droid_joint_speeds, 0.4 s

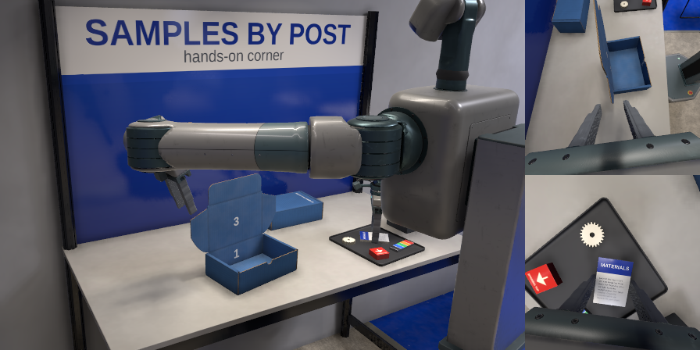R joints 80 61 -122 97 78 -50 3, 511 -458 818, 0 0 -100, 63 -78 0, 73. L joints 87 46 -95 82 107 -69 -58, 689 256 1051, 2 -38 -93, -100 0 -2, 50. Torso joints 840. Base. Camera -474 1025 1589, 70 -65 -30, -67 -74 3

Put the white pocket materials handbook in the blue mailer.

[0.15, 0.05, 0.06, 0.19, 0.01, -0.21, 0.18, 0.44, 0.00, 0.00, 0.00, 0.00, 0.00, 0.00, 0.00, 0.61, 0.000, 0.000, 0.000, 0.000]
